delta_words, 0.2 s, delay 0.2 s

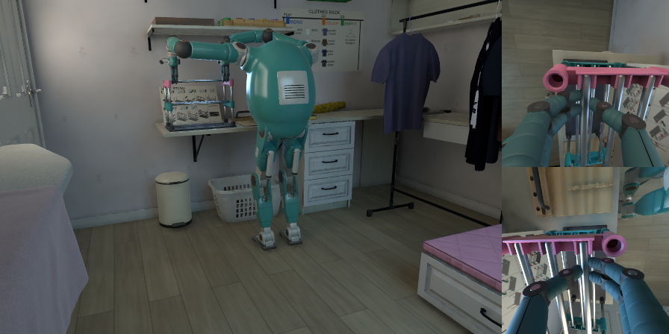R -172 9 2381, -7 99 13, 34 14 -93, 6, tips 0 -11 143, 12 11 145, -12 11 145. L -476 12 2269, -5 99 14, -33 -15 93, 5, tips 0 11 145, 12 -11 146, -12 -10 146. Base. Camera 1067, -1 24 97, 100 2 0

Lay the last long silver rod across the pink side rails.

R left 1 up 1 away 1 tipaway 0 open 1t500499500i500501500m500501500 L left 1 tipaway 0 open 1t500501500i500499500m500499500 B500500500
